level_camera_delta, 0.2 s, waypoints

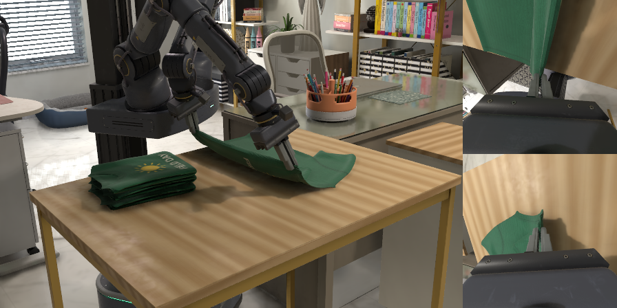R 132 454 1250, 41 91 1, -74 34 -58, 4. L -128 453 1590, 13 92 37, -74 34 -57, 4. Base. Camera 531, -1 32 95, 100 3 0

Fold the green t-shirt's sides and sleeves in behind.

R486515489501500501496 L486516490501500501496 B500500500
